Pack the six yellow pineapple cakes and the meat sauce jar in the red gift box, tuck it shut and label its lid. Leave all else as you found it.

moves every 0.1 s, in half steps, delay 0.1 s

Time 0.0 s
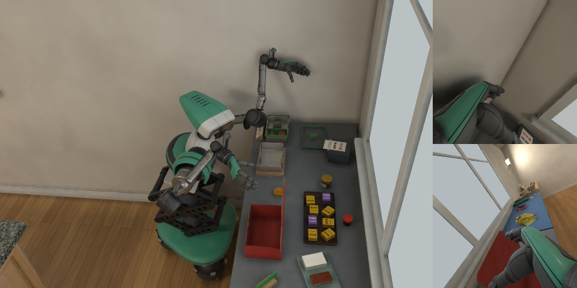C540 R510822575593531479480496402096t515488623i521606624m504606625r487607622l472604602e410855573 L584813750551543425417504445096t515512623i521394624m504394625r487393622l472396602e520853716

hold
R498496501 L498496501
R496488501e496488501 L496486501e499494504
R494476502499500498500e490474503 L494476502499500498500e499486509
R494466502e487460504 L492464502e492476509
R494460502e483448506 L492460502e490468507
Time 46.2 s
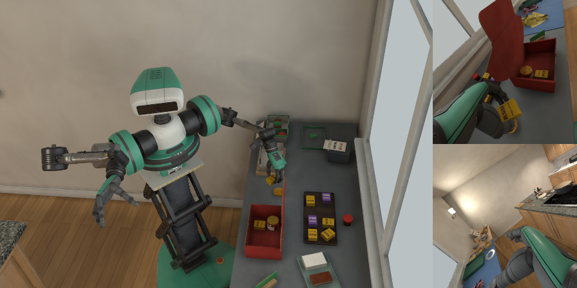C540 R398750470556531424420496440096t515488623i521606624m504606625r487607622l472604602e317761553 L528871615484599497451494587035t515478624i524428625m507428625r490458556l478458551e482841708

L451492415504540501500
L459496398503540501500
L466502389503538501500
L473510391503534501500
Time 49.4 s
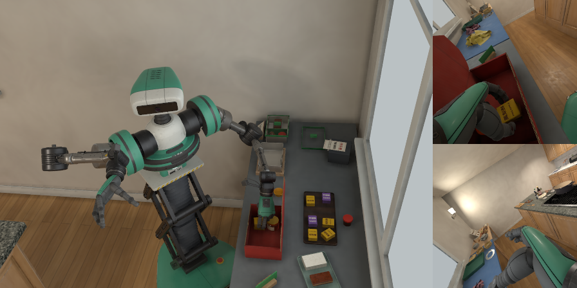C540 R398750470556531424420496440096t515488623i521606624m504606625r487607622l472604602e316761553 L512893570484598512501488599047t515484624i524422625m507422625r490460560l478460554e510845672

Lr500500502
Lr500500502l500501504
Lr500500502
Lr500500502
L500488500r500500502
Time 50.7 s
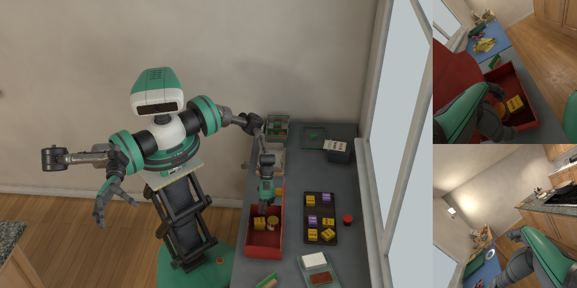C540 R398751469556531424420496440096t515488623i521606624m504606625r487607622l472604602e316761553 L515874581490599508501492600064t515493624i524413625m507413625r490460566l478461560e513835685

L534492605491506486500e414504591
L541496607493506483500
L549502606492506482500
L560504600491506480500
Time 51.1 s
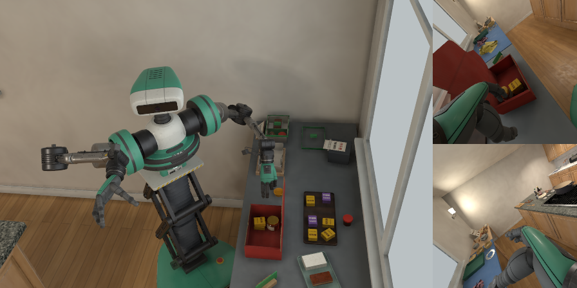C540 R398751470556531424420496440096t515488623i521606624m504606625r487607622l472604602e316761553 L523872604503600500506500600065t515493624i524413625m507413625r490460566l478461560e493835706

L572508592491506480500
L585510575491506478500
L594512551490506476500
L601514520492508475500
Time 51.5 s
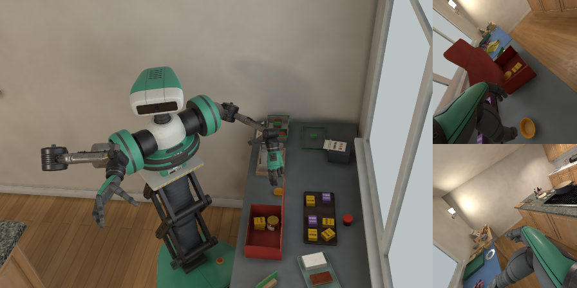C540 R398750470556531424420496440096t515488623i521606624m504606625r487607622l472604602e316761553 L538873620517598492511506599065t515493624i524413625m507413625r490460566l478461560e482837710

L602518490495508477500
L597520462497506478500
L591522443498506480500
L583526433498506482500
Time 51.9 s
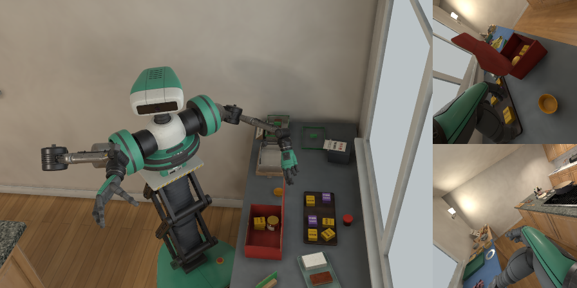C540 R398750470556531424420496440096t515488623i521606624m504606625r487607622l472604602e316761553 L556876618529595487516508598065t515493624i524413625m507413625r490460566l478461560e490837706

L579532432499506484500
L566538443500504487500
L545542462
L523536480e518504477
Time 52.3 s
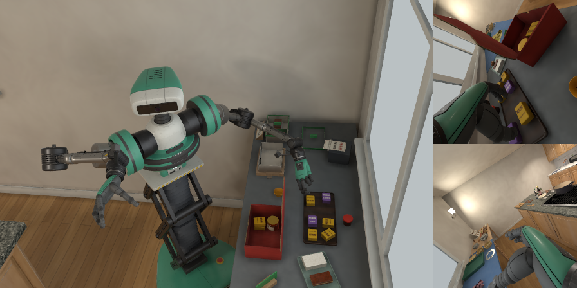C540 R398750470556531424420496440096t515488623i521606624m504606625r487607622l472604602e316761553 L573882605539591485521507597065t515493624i524413625m507413625r490460566l478461560e504837695

L508520491499498498500
hold
hold
hold
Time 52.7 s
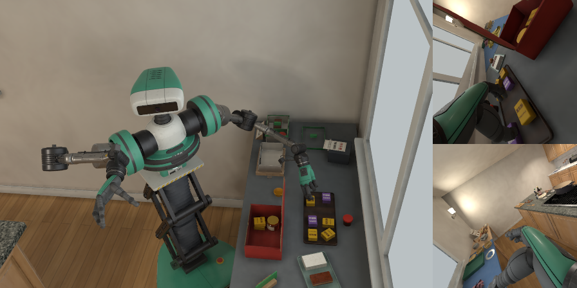C540 R398750470556531424420496440096t515488623i521606624m504606625r487607622l472604602e316761553 L576887602540590486521506598065t515493624i524413625m507413625r490460566l478461560e506837692

L498520501500496500500
L498540501500494500500
L498550501500494500500
L498546501500496500500t500496500i500503500m500503500
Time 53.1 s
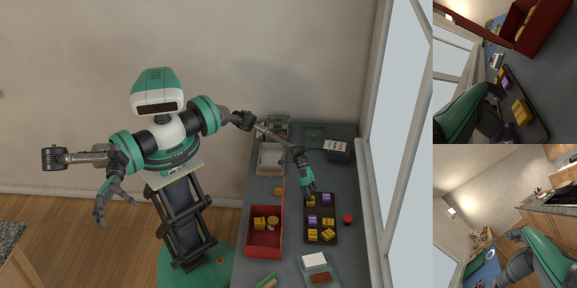C540 R398750470556531424420496440096t515488623i521606624m504606625r487607622l472604602e316761553 L575892602540590487518506598065t515493624i524413625m507413625r490460566l478461560e505840691

L498542501t500490500i500509500m500508500
L498536501t500487500i500512500m500512500
L500520500t500498500i500504500m500505500
Lt501497500i499501500r500500499l500500499
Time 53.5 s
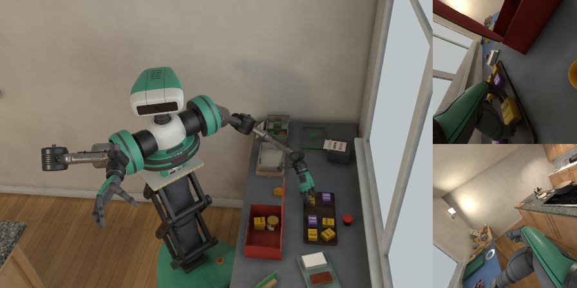C540 R398750470556531424420496440096t515488623i521606624m504606625r487607622l472604602e316761553 L575899602541590487517506598048t514485625i524421625m507421626r490460566l478461560e504842689

Lt501491499i499502500m500502499r500500497l501500497
Lt501488499i499504500m500503499
Lt501490499m500504499r500500497l501499497
L500500500t501489498i500507499m499507498r500500497l501499497
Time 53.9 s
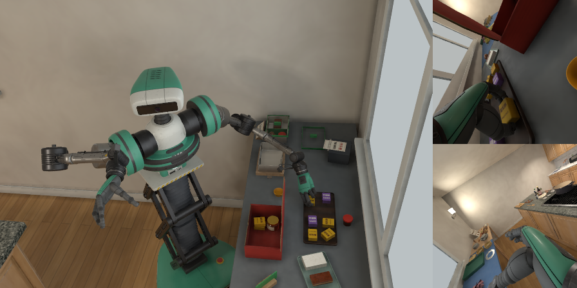C540 R398750470556531424420496440096t515488623i521606624m504606625r487607622l472604602e316761553 L575900602541590487517506598047t515483624i523421626m507421625r490460563l479461557e504842689

Lr500500497
L500488500m500507499r500500497l500500498
L500466500t501488498r500500497l500500498
L495444504
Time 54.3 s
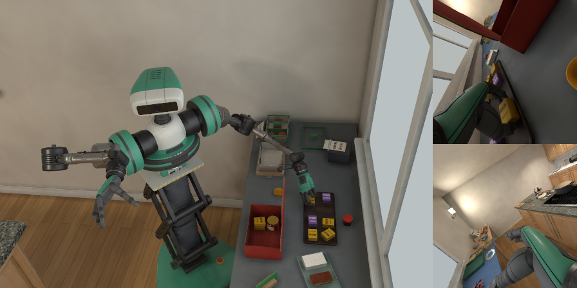C540 R398751470556531424420496440096t515488623i521606624m504606625r487607622l472604602e316761553 L575899602540591487517506598046t515484624i524422625m506422625r491460560l479460554e504842690

L481432512498502501500r500499498l500499498
L459434530
L438444549496504499500
L424456563496504499500r499499499l500499499
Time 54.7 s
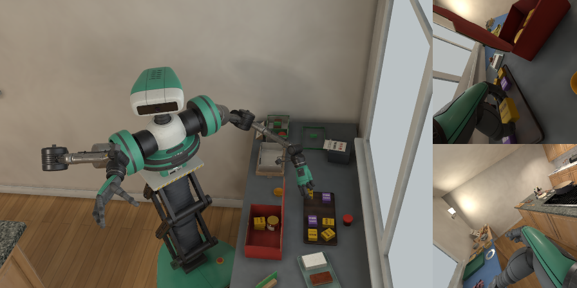C540 R398751470556531424420496440096t515488623i521606624m504606625r487607622l472604602e316761553 L572887605540590486518507598046t515484624i524422625m507422625r491459558l479459552e502838696

L416464565494504502500
L408468555496506501500
L402472536496506501500t500488499r500498499
L401474505
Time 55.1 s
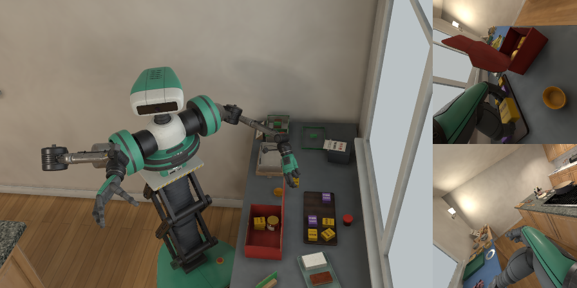C540 R398750470556531424420496440096t515488623i521606624m504606625r487607622l472604602e316761553 L553879618540590481522511597046t515484624i524422625m507422625r490458557l478458551e481837711

L404478468501504502500
L413482438
L427486416
L440490406
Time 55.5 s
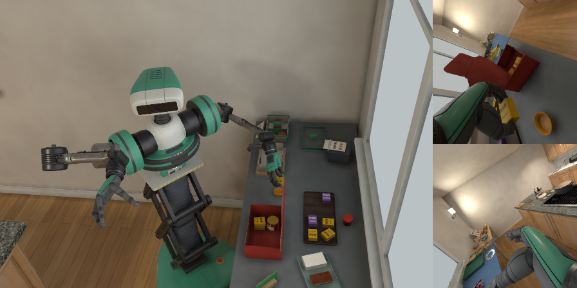C540 R398750470556531423420496440096t515488623i521606624m504606625r487607622l472604602e316761553 L534874611540590480523511597046t514484624i524422625m507422625r490457556l478458551e477838712

L448494399503500501500
L455498395e565538435
L463500392502500499500e564544418
L471502392502500499500e556546406
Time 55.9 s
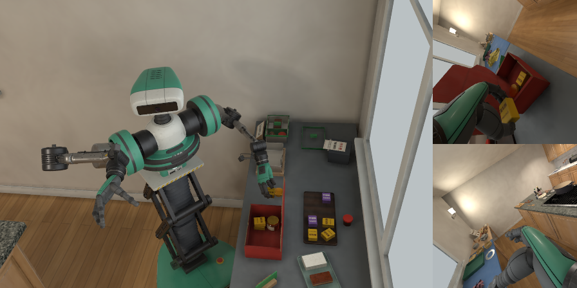C540 R398750470556531423420496440096t515488623i521606624m504606625r487607622l472604602e317761553 L524873591540590482523509597046t514484624i524422625m507422625r490457556l478458551e489845699

L479504389503500501500e548546394
L485506387
L488512386501500502500
L493516389500498500500
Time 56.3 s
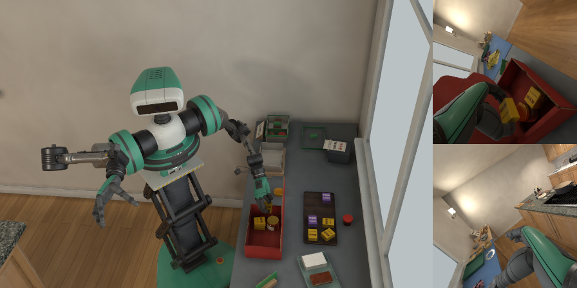C540 R398750470556531424420496440096t515488623i521606624m504606625r487607622l472604602e316761553 L520874569540590484522507597046t514484624i524422625m507422625r490457556l478458551e497854677

L498522391
L500528408500500500500
L499532433
L500528462
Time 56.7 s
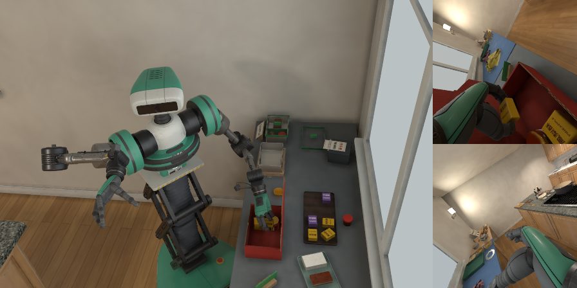C540 R398751470556531424420496440096t515488623i521606624m504606625r487607622l472604602e316761553 L520879549540590485521506598046t514484624i524422625m507422625r490457556l478458551e498858659

hold
hold
hold
hold
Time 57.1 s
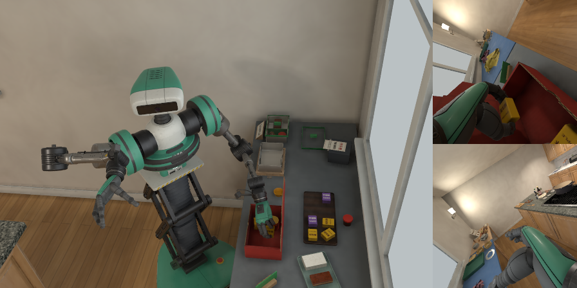C540 R398750470556531424420496440096t515488623i521606624m504606625r487607622l472604602e316761553 L520882546540590485522507597046t514484624i524422625m507422625r490457556l478458551e497858657

L501520502
L501542504
L499560504
L499560504
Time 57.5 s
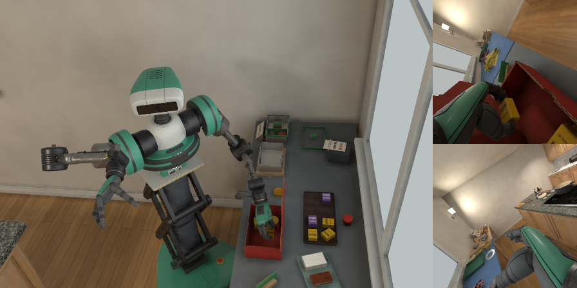C540 R398751470556531424420496440096t515488623i521606624m504606625r487607622l472604602e316761553 L520887546540590485522507597046t514484624i524422625m507422625r490457556l478458551e496859659

L499552504
L501540504
L501530502
L500526500t501491499i500504500m499504499
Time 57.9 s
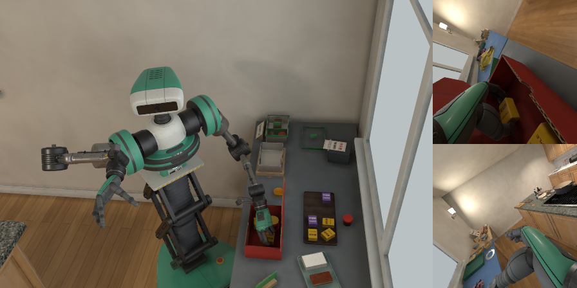C540 R398750470556531424420496440096t515488623i521606624m504606625r487607622l472604602e316761553 L520897547540590485522507597046t514484624i524422625m507422625r490457556l478458551e494860660

L498516501t500497500i500501500m500501500
Lt500501500i500499500m500499500
Lt500501500i500499500m500499500
Lt500502500i500498500m500498500
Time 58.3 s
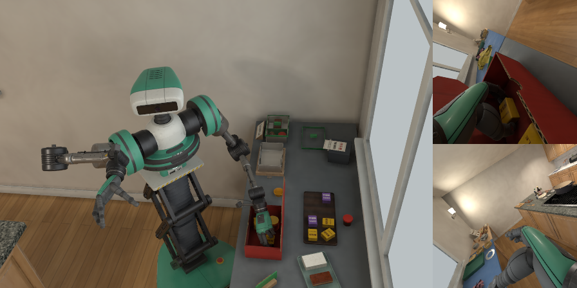C540 R398750470556531424420496440096t515488623i521606624m504606625r487607622l472604602e316761553 L520900547540590485522507597049t514485625i524421625m507421625r490457556l478458551e493860660

Lt500502500i500498500m500498500
Lt500506500i500495500m500495500r500501501l500501501
Lt500505500i500496500m500496500r500500503
Lt500503500m500498500r500501504l500502505
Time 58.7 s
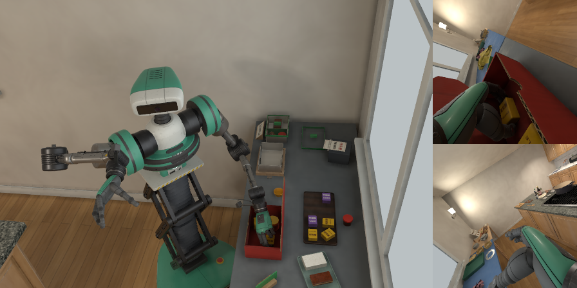C540 R398750470556531424420496440096t515488623i521606624m504606625r487607622l472604602e316761553 L520900547540590485522507597055t514488625i524418625m507418625r490457556l478459551e493860660

Lr500503504l500501504
Lt501500500r500502506l501502504
Ll501501504
Ll501500504
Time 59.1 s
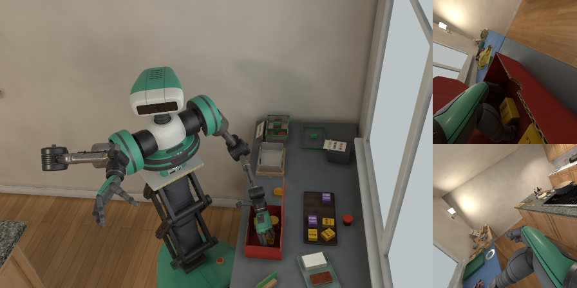C540 R398750470556531424420496440096t515488623i521606624m504606625r487607622l472604602e316761553 L520900547540590485522507597060t515491625i524416625m507416625r490460562l478461556e493860660

Lr500500502l500500502
hold
Lr500500501
L500488500
L500464500e503500495
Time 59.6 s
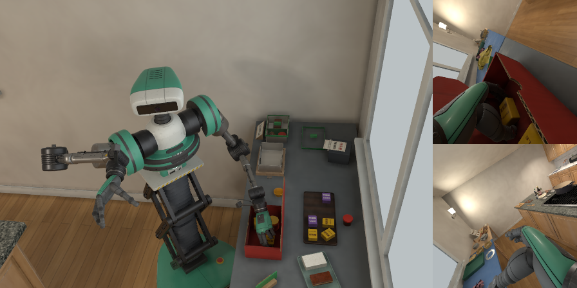C540 R398750470556531424420496440096t515488623i521606624m504606625r487607622l472604602e316761553 L520900547540590485522507597060t515491625i524416625m507416625r490460566l478461559e493860660

L501440504
L500426513t500495500i500503500m500503500r500500499l501499500
L499422536499498503500t500499500i500502500r500500501
L496428566496494506500t500498500m500501500r500500501
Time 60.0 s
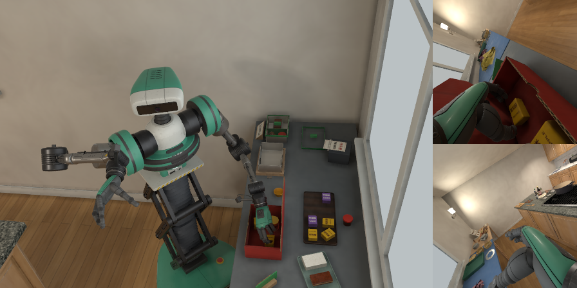C540 R398751470556531424420496440096t515488623i521606624m504606625r487607622l472604602e316761553 L520890548540590485522507597058t515490625i524416625m507416625r490460566l479461559e495859661

L499440593492492507500t500494499i499504500m500504499r500500499l500500499
L502452609492494507500t500499500i500501500m500501500r499500500l500501500e488472611
L505464614492494507500l500500501
L510474616492494507500r500500501l500500501
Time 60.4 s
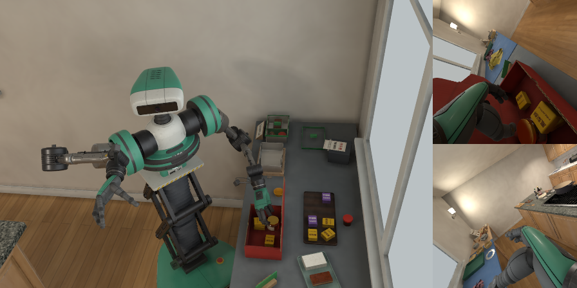C540 R398750470556531424420496440096t515488623i521606624m504606625r487607622l472604602e316761553 L520876567537591481517513598051t515486624i524420625m507420625r490460566l479461559e494853683

L517482617492492509500m500499500
L525488616490492509500e443446609
L531492616490492509500e431446594
L538496616490492509500e427446580
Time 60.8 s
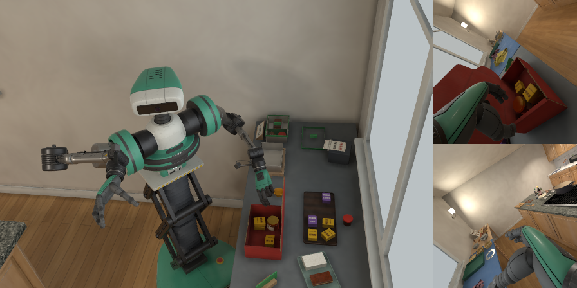C540 R398750470556531424420496440096t515488623i521606624m504606625r487607622l472604602e316761553 L522873587533592477512520597053t515487625i524419625m507419625r490460566l479461560e487845701

L545498614493492511500e434452561
L557502610494490513500e433480534
L571504597493486517500e453508505
L589504574492482521500e494518489
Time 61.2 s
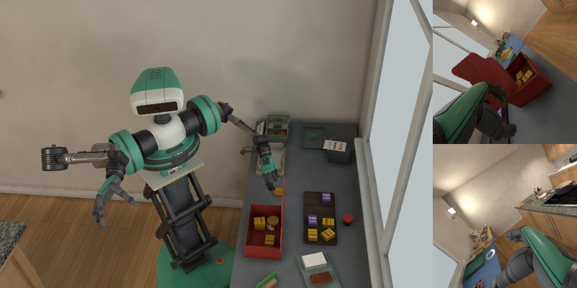C540 R398750470556531424420496440096t515488623i521606624m504606625r487607622l472604602e316761553 L532872611526593473504527596053t515487625i524419625m507419625r490460566l479461560e471838713

L602504534495482523500e550512480
L608504490499480521500
L606502451502480520500
L597504431504482518500
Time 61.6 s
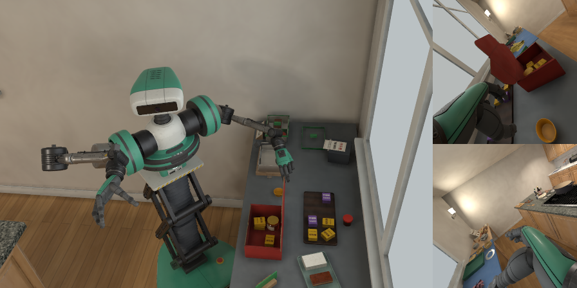C540 R398750470556531424420496440096t515488623i521606624m504606625r487607622l472604602e316761553 L549873617516595472490530595053t515487625i524419625m507419625r490460566l479461560e480839710

L587504419506482513500
L581506411505482509500
L575506406506484506500
L572508405506484504500
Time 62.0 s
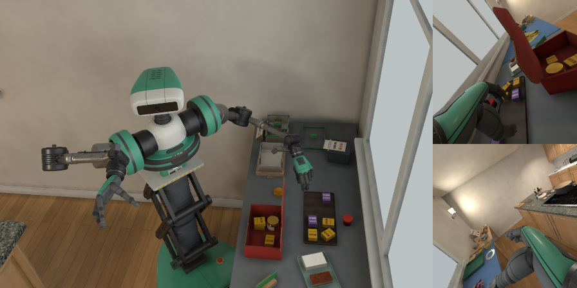C540 R398750470556531424420496440096t515488623i521606624m504606625r487607622l472604602e317761553 L567874601508597477476525594053t515487625i524419625m507419625r490460566l479461560e503836698

L567510403506484504500
L560512399505484503500
L549516392505486503500
L537518387505486503500
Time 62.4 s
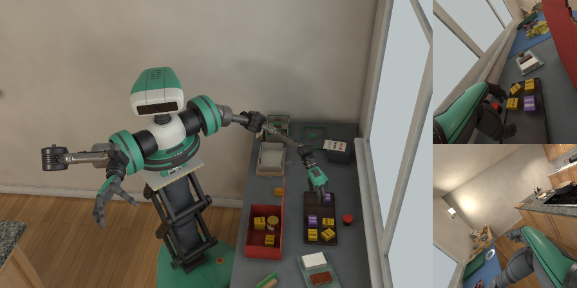C540 R398750470556531423420496440096t515488623i521606624m504606625r487607622l472604602e317761553 L582876580506598482464519591053t515487625i524419625m507419625r490460566l479461560e519835673

L526524384505486503500
L516530386504486501500
L505536399504490499500
L497540427503496497500
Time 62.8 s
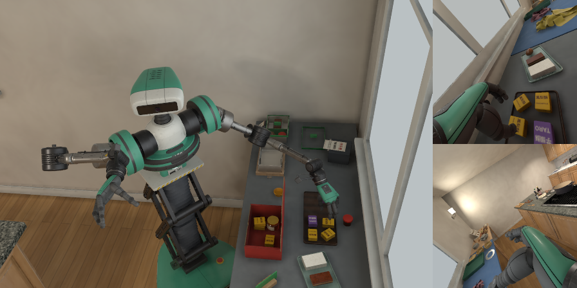C540 R398750470556531423420496440096t515488623i521606624m504606625r487607622l472604602e317761553 L587880561504599486456515588053t515487625i524419625m507419625r490460566l479461560e520837653

L495532459
L496518482
hold
hold
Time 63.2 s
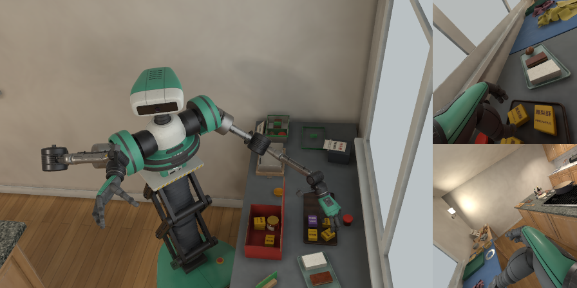C540 R398751470556531424420496440096t515488623i521606624m504606625r487607622l472604602e317761553 L586886551506599487454514588053t515487625i524419625m507419625r490460566l479461560e518837642

hold
L501520496500498500500
L502538493500496500500
L500548494500496500500
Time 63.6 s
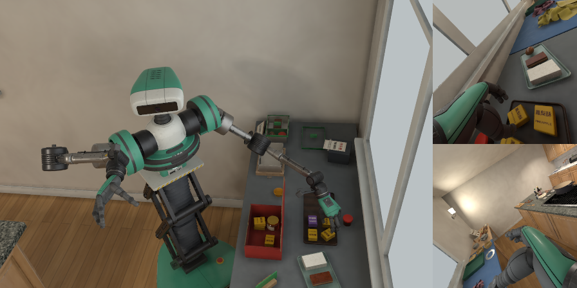C540 R398750470556531424420496440096t515488623i521606624m504606625r487607622l472604602e316761553 L587887550506599487454514588053t515487625i524419625m507419625r490460566l479461560e518837641

L501544497t500497500i500503500m500503500
L500540500t500492500i500508500m500509500
L498534501t500488500i500512500m500512500
L500520500501498497500t500489500i500512500m500511500
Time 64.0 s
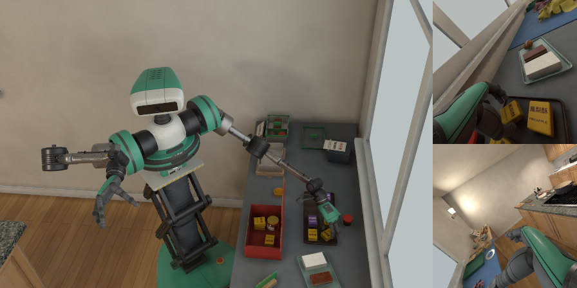C540 R398750470556531424420496440096t515488623i521606624m504606625r487607622l472604602e316761553 L587897549506599487453514587043t515483625i524424625m507425625r490460566l479461560e516839637

L500508500t500498499i500501499m500501499r500500499
Lt500494498i499501499m500501498r500500498l500500498
Lt501489497i499502499m499502498r500500497
Lt501490498i499504499m499504499r500500497l501500497
